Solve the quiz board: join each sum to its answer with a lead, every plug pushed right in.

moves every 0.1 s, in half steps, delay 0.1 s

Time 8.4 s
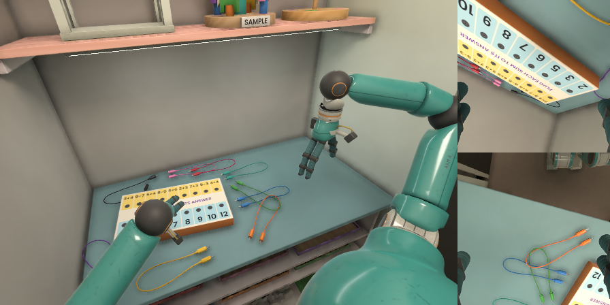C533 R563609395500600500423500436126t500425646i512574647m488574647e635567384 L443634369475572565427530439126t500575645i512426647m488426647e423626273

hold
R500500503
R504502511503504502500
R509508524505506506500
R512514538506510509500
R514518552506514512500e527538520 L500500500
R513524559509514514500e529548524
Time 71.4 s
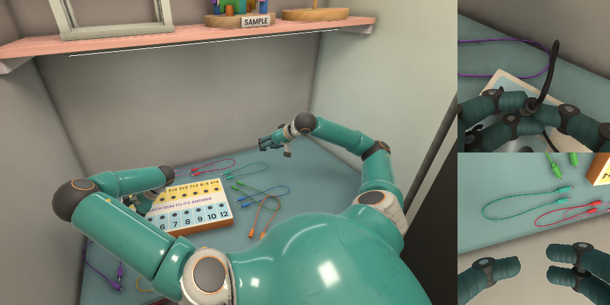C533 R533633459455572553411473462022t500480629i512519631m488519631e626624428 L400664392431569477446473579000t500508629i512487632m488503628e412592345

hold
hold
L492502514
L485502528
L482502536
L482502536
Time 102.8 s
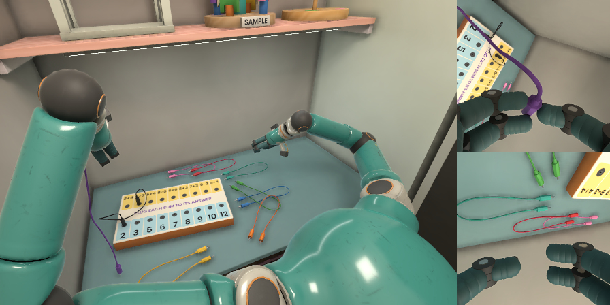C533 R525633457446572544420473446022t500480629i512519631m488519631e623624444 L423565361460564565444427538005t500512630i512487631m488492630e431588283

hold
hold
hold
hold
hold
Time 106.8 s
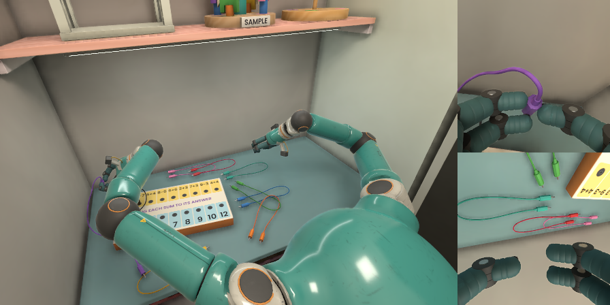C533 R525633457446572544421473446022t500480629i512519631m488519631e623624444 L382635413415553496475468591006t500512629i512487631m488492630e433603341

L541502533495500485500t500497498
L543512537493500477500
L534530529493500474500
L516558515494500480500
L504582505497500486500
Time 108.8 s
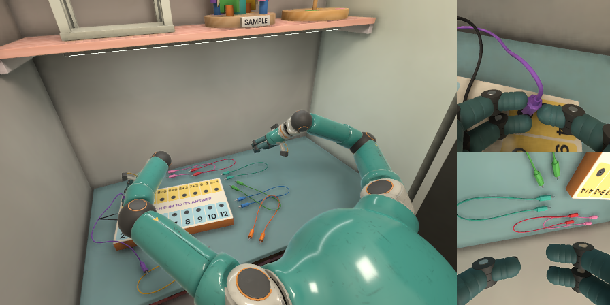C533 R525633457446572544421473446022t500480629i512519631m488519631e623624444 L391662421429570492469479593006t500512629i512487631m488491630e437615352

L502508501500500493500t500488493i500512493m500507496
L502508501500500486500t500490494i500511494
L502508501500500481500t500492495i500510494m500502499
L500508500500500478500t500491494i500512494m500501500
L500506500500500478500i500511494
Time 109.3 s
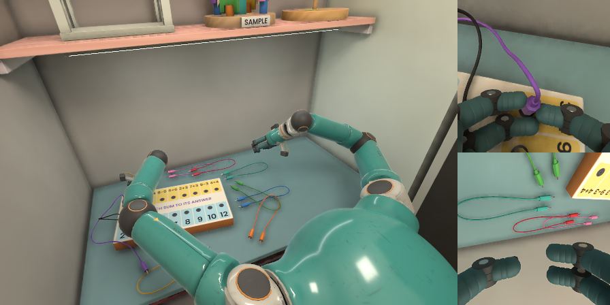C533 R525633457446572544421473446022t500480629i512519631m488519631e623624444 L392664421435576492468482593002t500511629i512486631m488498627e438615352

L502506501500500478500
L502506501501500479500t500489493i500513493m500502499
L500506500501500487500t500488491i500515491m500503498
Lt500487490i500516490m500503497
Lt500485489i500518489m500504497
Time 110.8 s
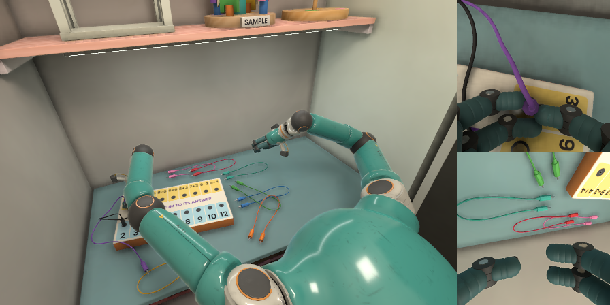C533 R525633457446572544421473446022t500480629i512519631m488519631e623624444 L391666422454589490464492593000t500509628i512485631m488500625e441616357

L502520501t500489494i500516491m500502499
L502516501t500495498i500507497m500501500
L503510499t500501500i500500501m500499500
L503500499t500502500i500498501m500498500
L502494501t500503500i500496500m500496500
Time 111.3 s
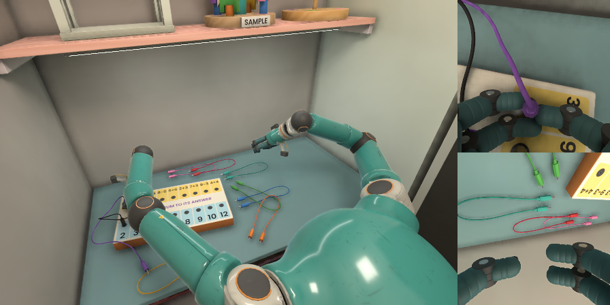C533 R525633457446572544421473446022t500480629i512519631m488519631e623624444 L391667421455589490464492593000t500510628i512486630m488500626e441617356

L500482500t500504500i500496499m500495500
L500474500t500511501i500490500m500484503
L499478497503500514500t500516502i500486500m500482504
L503486495507502530500i500491500m500481504
L504492490509502539500t500508501i500497500m500487503e469486459
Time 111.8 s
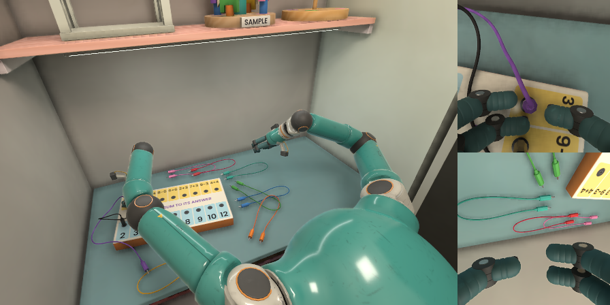C533 R525633457446572544421473446022t500480629i512519631m488519631e623624444 L391663421451587491465490593024t500521629i512475631m488486628e440615355

L502492489507500540500m500492501e479492473
L503492492507500540500i500501500e487498480
L503494492507502538500m500498500
L502494494506502525500
L499500497501500510500
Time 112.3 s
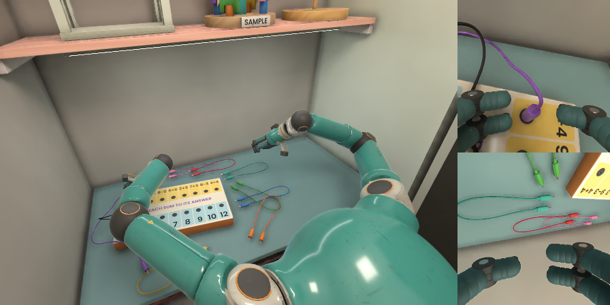C533 R525633457446572544421473446022t500480629i512519631m488519631e623624444 L392660419423564497473472592040t500529630i512472631m488473630e434613347

hold
hold
L512482500
L526460500
L547432501
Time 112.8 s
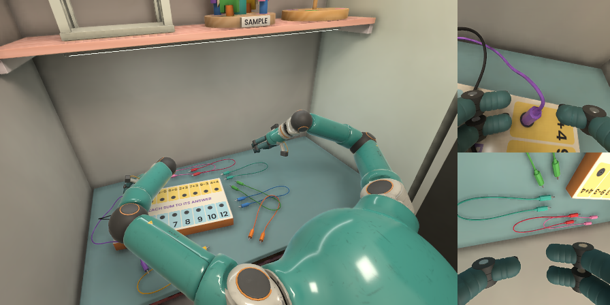C533 R525633457446572544420473446022t500480629i512519631m488519631e623624444 L392660419420560498475470592040t500529630i512472631m488473630e434613347

L563412502
L570400502
L565406501503496499500t500495500i500505500m500504501e524436511
L541442495519480496500t500494500e517454504
L516478486538464489500i500505500m500505500e500488496
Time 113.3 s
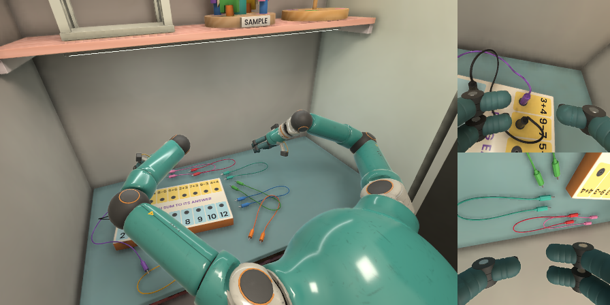C533 R525633457446572544421473446022t500480629i512519631m488519631e623624444 L408636419420560498474469592038t500528630i512473631m488473631e438600348

L503500481546456487500i500505500m500506500e493496488
L501502479546452487500t500498500i500504500e495486485
L506500480545450489500i500503500e497484486
L505500477545448489500t500497500e496480483
L503502476542448489500t500498498i500503498m500503498e497478482
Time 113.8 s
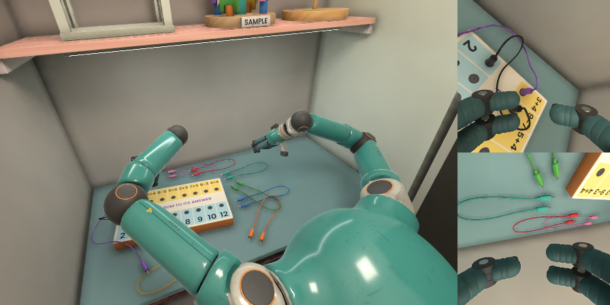C533 R525633457446572544421473446022t500480629i512519631m488519631e623624444 L411633414429570494439443555026t500523630i512480631m488480631e437596345

L503500476540446490500t500498500i500501500m500500499e496486483
L506500475540446490500t500499500e493490481
L506502475539446491500i500499501m500499501e494486480
L504504474537442490500
L504502474534442491500
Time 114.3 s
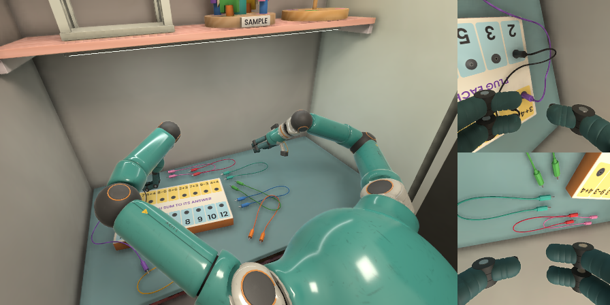C533 R525633457446572544421473446022t500480629i512519631m488519631e623624444 L413634407441580490420440494022t500520630i512481631m488481630e436592340

L506502473533440493500e494488480
L506504473532440494500e495484478
L506502473530440493500e492494479
L506504473529438492500
L504504474525438494500
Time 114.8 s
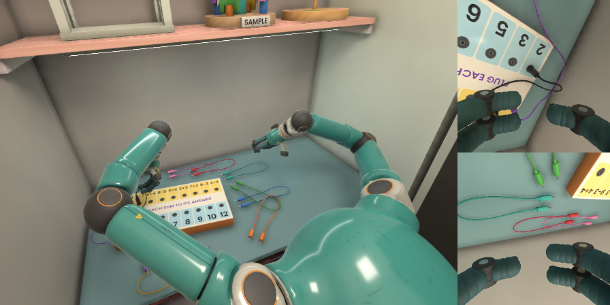C533 R525633457446572544421473446022t500480629i512519631m488519631e623624444 L415635400454588486437457435022t500520630i512481631m488481631e434590334

L504506474523436493500
L506506473522436495500
L506506473521434497500
L506506473519434496500e493498481
L506508473517434496500
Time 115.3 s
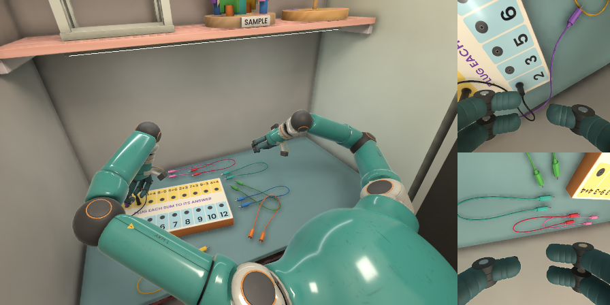C533 R525633457446572544421473446022t500480629i512519631m488519631e623624444 L417636393468593483486478404022t500520630i512481631m488481631e431592329

L506508473514434497500
L506510473512432496500
L506510473511432498500
L504510472508432498500e493502477
L506510473506434499500e495500478
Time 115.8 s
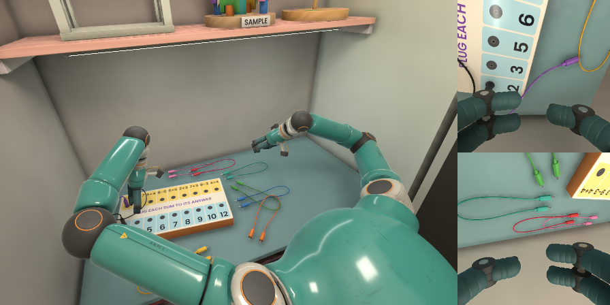C533 R525633457446572544421473446022t500480629i512519631m488519631e623624444 L419639385483597480547490412022t500520630i512481631m488481631e429593323

L504510474506432499500e495500478
L504512474503432499500
L506514473500432500500
L506514473497432501500
L504516474497432501500
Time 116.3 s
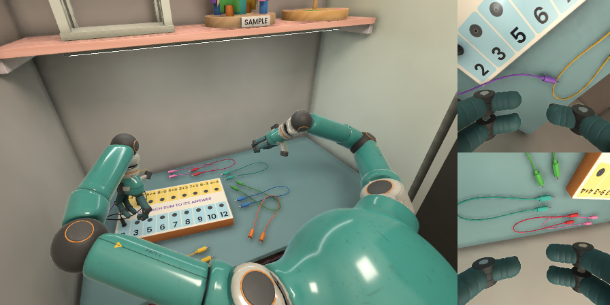C533 R525633457446572544421473446022t500480629i512519631m488519631e623624444 L421642377498597477590492457022t500520630i512481631m488481631e427594317

L504518474496432500500
L504518474493432500500e497502479
L504520474490432501500e497500482
L504522474487434501500
L505524477487434501500
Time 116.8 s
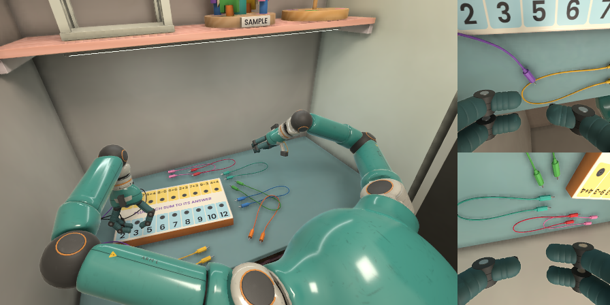C533 R525633457446572544421473446022t500480629i512519631m488519631e623624444 L423647370514596476597491521022t500520630i512481631m488481631e426595311

L505528477485434502500
L503532476482434503500
L504536479480436502500
L503542481478436500500
L504548483480440502500e497510493
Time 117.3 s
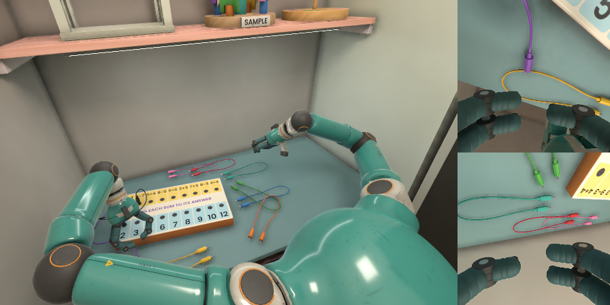C533 R525633457446572544421473446022t500480629i512519631m488519631e623624444 L424655364529592474566501575022t500520630i512481631m488481631e425599307

L503548488485458502500e498508496
L502542494492480502500e497510501
L499526497e499504502
L500510500e500502500
hold
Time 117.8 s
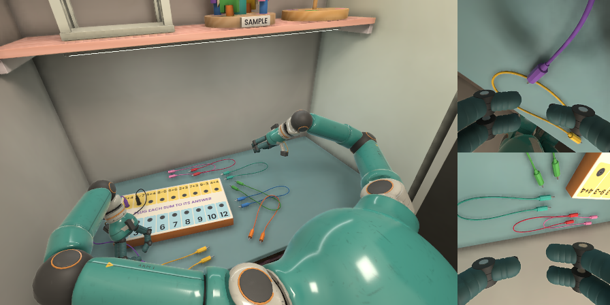C533 R525633457446572544420473446022t500480629i512519631m488519631e623624444 L425667361537589473538511592022t500520630i512481631m488481631e424601306

L500500500500500500500
hold
L500512500498504499500
L501524498498510496500
L500530500494514494500
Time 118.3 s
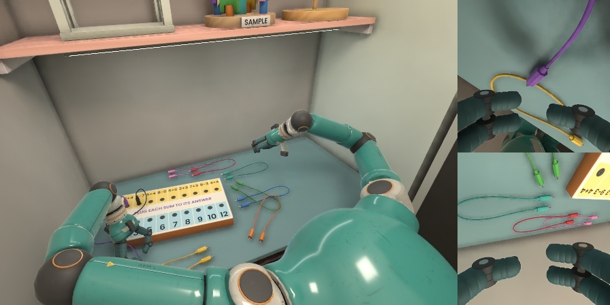C533 R525633457446572544421473446022t500480629i512519631m488519631e623624444 L425668361536589472541512591022t500520630i512481631m488481631e424602307

L500530500493518493500
L502532501494516494500
L503532499497508498500
L501530498
L500526500500502500500
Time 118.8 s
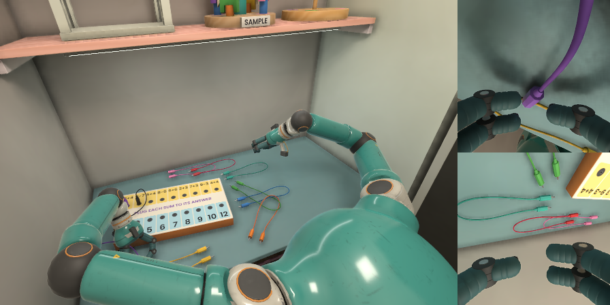C533 R525633457446572544420473446022t500480629i512519631m488519631e623624444 L425677361537586464551514585022t500520630i512481631m488481631e423606313

L500514500
L500504500
Lt500496500i500504500m500504500
Lt500495500i500505500m500505500
Lt500495500i500505500m500505500
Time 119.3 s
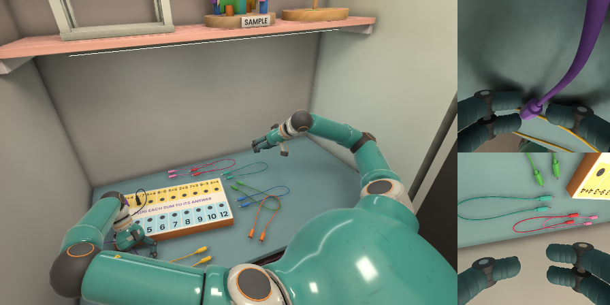C533 R525633457446572544421473446022t500480629i512519631m488519631e623624444 L425679361536586464552514584019t500518630i512482631m488483631e423607314

Lt500496500i500505500m500505500
Li500505500m500505500
Lt500502499i500502500m500501499
Lt500496496i500504498m500505497
Lt500489492i500508495m500509494
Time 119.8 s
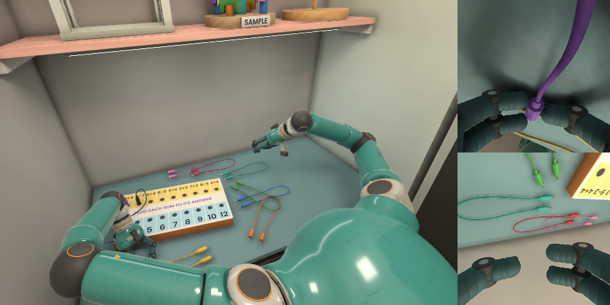C533 R525633457446572544421473446022t500480629i512519631m488519631e623624444 L425679361536586464552514584011t500515630i512487631m488487631e423607314

Lt500485490i500511493m500512493
Lt500490494i500508495m500509494
L500500500t500490495i500507496m500510495
L500498500i500507497m500509496
L500494500t500491496
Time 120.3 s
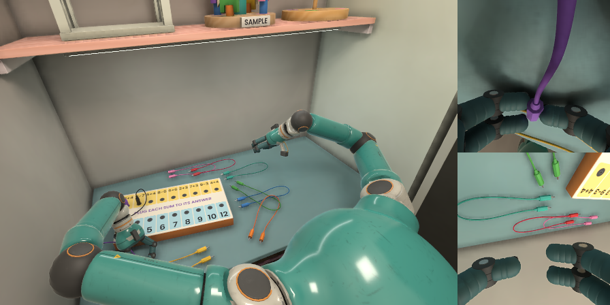C533 R525633457446572544421473446022t500480629i512519631m488519631e623624444 L425679361536586464552514584008t500513628i512489629m488488630e423607314

L500488500
L500480500t500492496i500507497
L500462500t500493496i500506497m500508496
L500450500
L500464500i500505497m500507496
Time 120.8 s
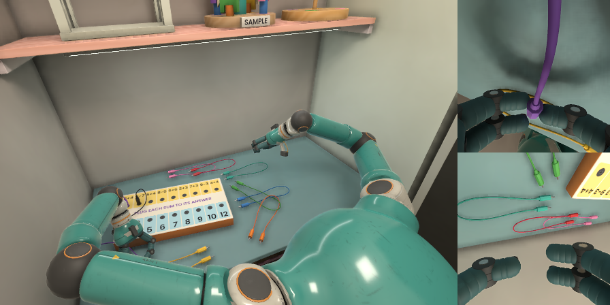C533 R525633457446572544421473446022t500480629i512519631m488519631e623624444 L425674361536586464552514584008t500513629i512488630m488488631e423605313

L500488500t500494498i500508497m500501501
Li500508496m500498502
Li500509496
L500500500m500502499
Lt500496498i500508497
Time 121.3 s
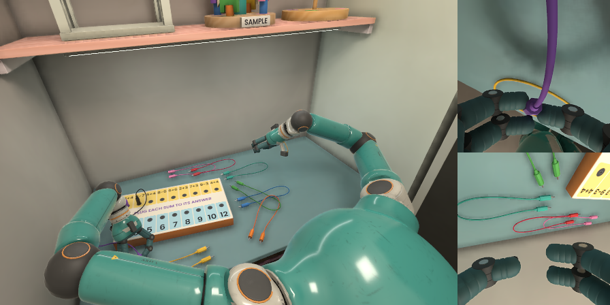C533 R525633457446572544421473446022t500480629i512519631m488519631e623624444 L425670361536586464552514584004t500511629i512488631m488494629e424604312

Lt500497499i500507497m500501500
L499496502500502500500t500499500i500506498m500498502
L501482503503506499500t500499500i500505498
L501468506507518497500t500499500m500497502e504482500
L502462508513540494500t500499499i500504498
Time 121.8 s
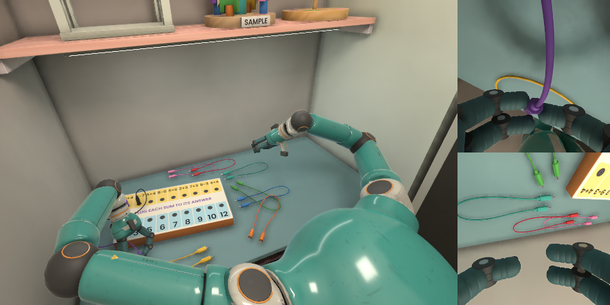C533 R525633457446572544420473446022t500480629i512519631m488519631e623624444 L425667361535586464555512582005t500513630i512488631m488494629e424603312

L504462512519556493500i500503498
L505468515519562493500
L504472517517566492500i500503499
L504476519514566492500
L504480519513566491500
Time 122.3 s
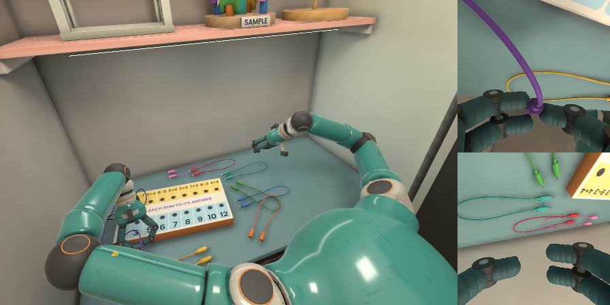C533 R525633457446572544420473446022t500480629i512519631m488519631e623624444 L426658365521590462591497542006t500513630i512488631m488492630e425600313

L505482518511566490500i500504498e505488515
L504484519508566491500e506486516
L506486520505566492500
L504488519503566492500
L504488519501566491500
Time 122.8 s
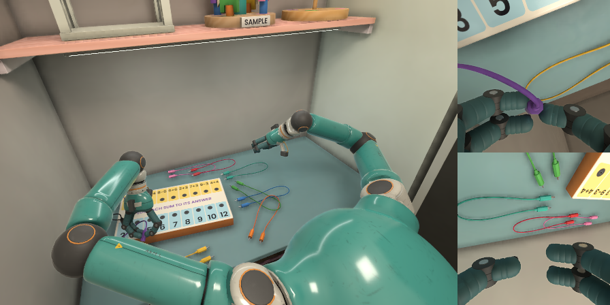C533 R525633457446572544420473446022t500480629i512519631m488519631e623624444 L427654370503592462597488479006t500513630i512488631m488492630e426597318

L506490520498566492500e507490519
L506490520498566492500e510482518
L506490520495566492500t500497499e513476517
L504492519491566492500e515474521
L503492521491566492500e512482522
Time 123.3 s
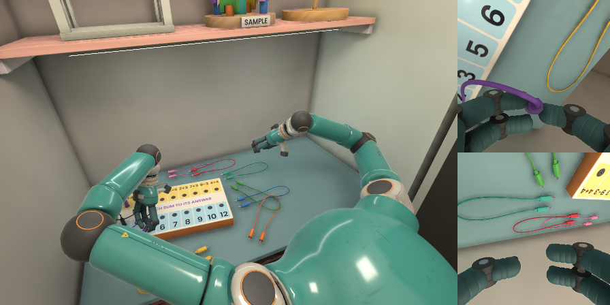C533 R525633457446572544420473446022t500480629i512519631m488519631e623624444 L428651375488592463570481431006t500513630i512488631m488492630e428594323

L505492522489566491500i500503499e513482520
L506494520487566491500t500498499e515480521
L506494520483564494500e514486523
L506494520481566493500e509496523
L504496519480564494500t500499499e510494521
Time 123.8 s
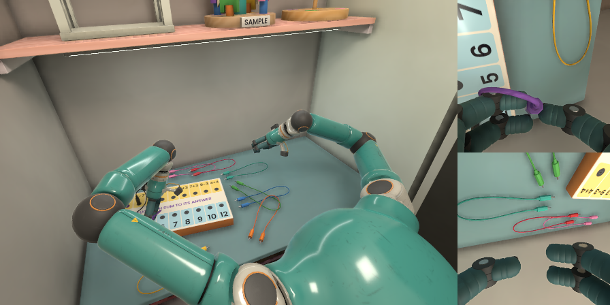C533 R525633457446572544420473446022t500480629i512519631m488519631e623624444 L429649382470588464509465407006t500513630i512488632m488492630e432589329

L504496519477564495500e518480521
L506496520475562494500e518482523
L506496520473562494500t500498499e514492523
L504498519472560496500e513498525
L504498519470558495500e512498522
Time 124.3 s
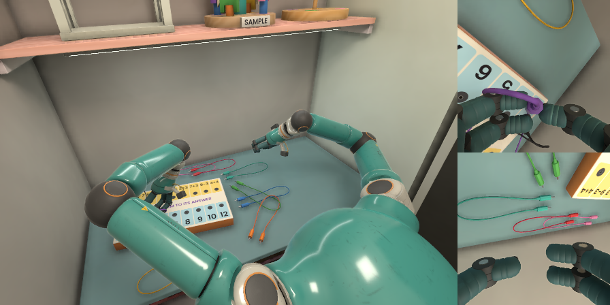C533 R525633457446572544420473446022t500480629i512519631m488519631e623624444 L430648387454582467455446429006t500513630i512488632m488492630e436586335

L505498522467558496500e514498523
L504498519466558497500e514498523
L504500519464558496500e521486523
L504500519462556497500e525480523
L505500518461554499500e523488527
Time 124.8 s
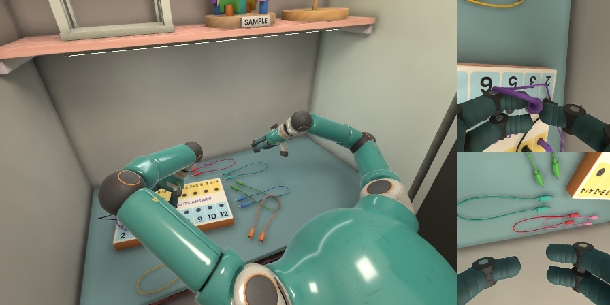C533 R525633457446572544420473446022t500480629i512519631m488519631e623624444 L430647393439574472427434483006t500513630i512488632m488492630e440584341

L505500518458552499500
L504502519456550498500
L503504518455548500500
L504502517454548501500
L505502515452548500500
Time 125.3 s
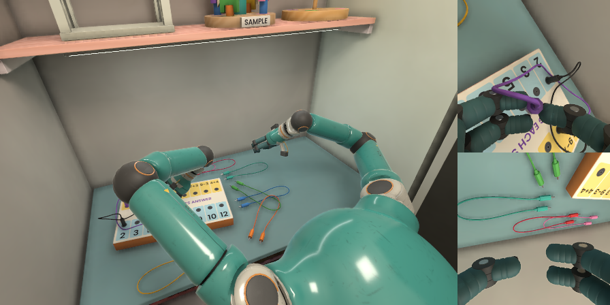C533 R525633457446572544420473446022t500480629i512519631m488519631e623624444 L431647398427564476433441545006t500513630i512488632m488492630e445583348

L503504514451546502500
L504506512453542503500e520496520
L504506509465530504500
L503502507478518500500
hold
